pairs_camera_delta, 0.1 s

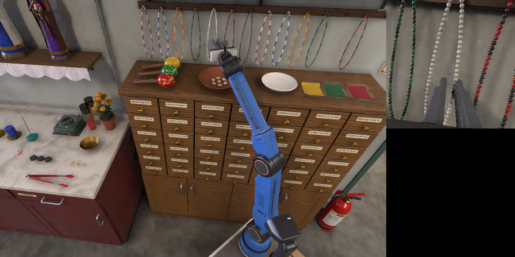R 121 -470 1245, -19 -69 69, 98 -15 12, 15. Camera 2055, 0 -72 -69

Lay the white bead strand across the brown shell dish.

position x=-1 y=-4 z=-12 rotation rx=+0.1 ry=+0.0 rz=+0.0 grip=-15
